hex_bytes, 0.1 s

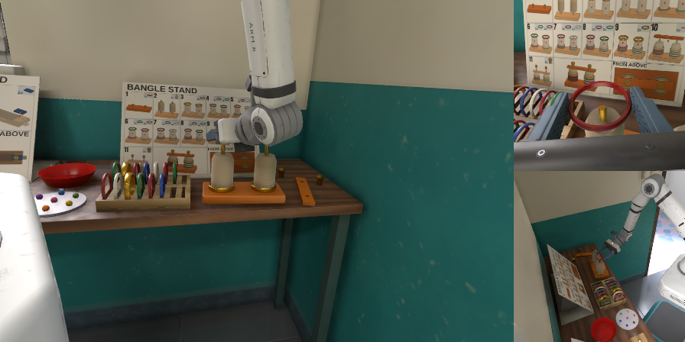R -67 135 658, -47 31 83, 87 0 50, 67. Base. Camera 302, 2 32 95, 100 -7 0

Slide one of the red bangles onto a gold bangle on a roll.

7A78028448008008006D2800800800
